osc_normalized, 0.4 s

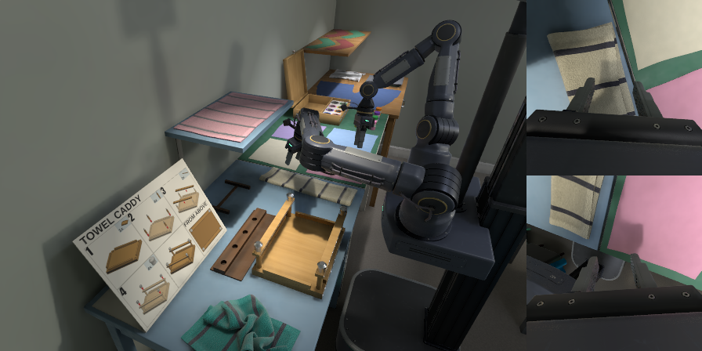R 332 -241 162, -1 27 -96, 36 -90 -26, 46. L 578 -120 91, 27 -11 -96, -39 -92 0, 55. Base. Camera 188 1044 794, 35 -76 -54, -91 -42 0

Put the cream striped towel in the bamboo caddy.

[0.000, 0.000, 0.000, 0.000, 0.000, 0.000, 0.16, -0.142, 0.054, 0.062, 0.059, 0.101, -0.419, -0.01, 0.000, 0.000, 0.000]
